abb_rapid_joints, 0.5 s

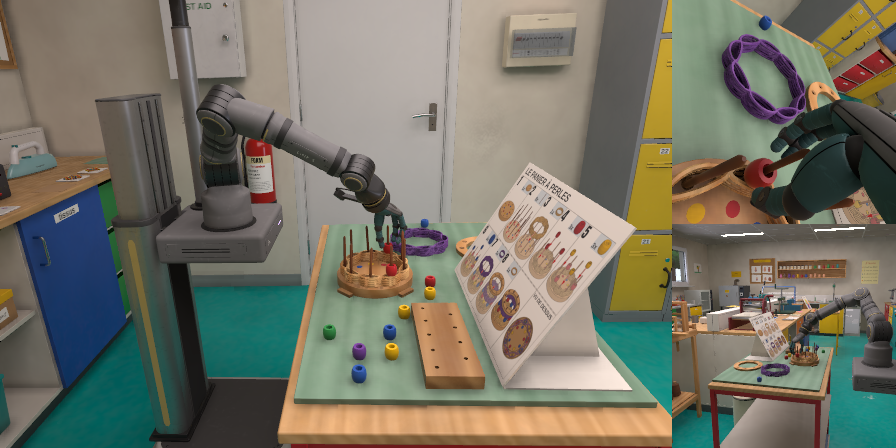R joints 76 49 60 100 -9 37 -68, 492 -134 88, 0 -1 -100, 74 67 0, 34, tips 13 16 104, 20 62 105, 5 62 106. Torso joints 531. Base. Camera 438 -1157 495, -7 94 -33, 100 6 -3
MoveAbsJ [75.9,49.0,59.6,100.5,-9.0,37.3,-68.0], vmax, fine, tool0;
g_MoveTo 33.8;
Set_thumb [12.7,15.9,104.4];
Set_index [20.4,62.1,105.3];
Set_middle [5.2,62.4,105.7];
Set_torso [530.6];
Set_base [0.0,0.0,0.0];

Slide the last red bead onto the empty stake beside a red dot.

MoveAbsJ [79.5,36.6,64.2,99.0,-2.3,41.3,-57.5], vmax, fine, tool0;
g_MoveTo 35.8;
Set_thumb [12.7,14.8,104.4];
Set_index [20.4,63.1,105.3];
Set_middle [5.2,63.4,104.7];
Set_base [0.1,0.2,0.0];
